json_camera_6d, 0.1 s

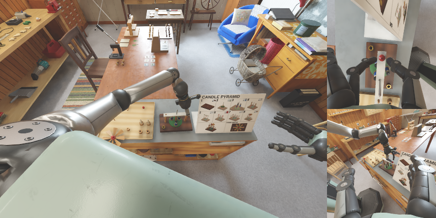R 401 78 416, -77 -33 55, 63 -56 55, 126, tips 0 -75 145, 23 74 147, 0 74 147, -23 74 147. L 163 10 800, 32 51 80, 6 83 -55, 22, tips 0 21 145, 23 -102 130, 0 -18 146, -23 -103 129. Base. Head 22 56. Camera 835, 0 -56 -83
{"right": {"position": [0.401, 0.078, 0.416], "rotation": [-0.126, -0.764, -0.633, 0.628, -0.555, 0.545], "gripper": 0.126, "thumb": [0.000, -0.075, 0.145], "index": [0.023, 0.074, 0.147], "middle": [0.000, 0.074, 0.147], "ring": [-0.023, 0.074, 0.147]}, "left": {"position": [0.163, 0.010, 0.800], "rotation": [0.945, -0.224, -0.237, 0.059, 0.833, -0.551], "gripper": 0.022, "thumb": [0.000, 0.021, 0.145], "index": [0.023, -0.102, 0.130], "middle": [0.000, -0.018, 0.146], "ring": [-0.023, -0.103, 0.129]}, "base": [0.000, 0.000, 0.000], "head": [0.384, 0.975]}

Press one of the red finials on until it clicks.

{"right": {"position": [0.401, 0.078, 0.416], "rotation": [-0.127, -0.763, -0.633, 0.629, -0.556, 0.544], "gripper": 0.126, "thumb": [0.000, -0.075, 0.145], "index": [0.023, 0.074, 0.147], "middle": [0.000, 0.074, 0.147], "ring": [-0.023, 0.074, 0.147]}, "left": {"position": [0.163, 0.010, 0.800], "rotation": [0.946, -0.224, -0.237, 0.059, 0.833, -0.551], "gripper": 0.012, "thumb": [0.000, 0.017, 0.145], "index": [0.023, -0.102, 0.129], "middle": [0.000, -0.014, 0.146], "ring": [-0.023, -0.102, 0.130]}, "base": [0.000, 0.000, 0.000], "head": [0.383, 0.972]}
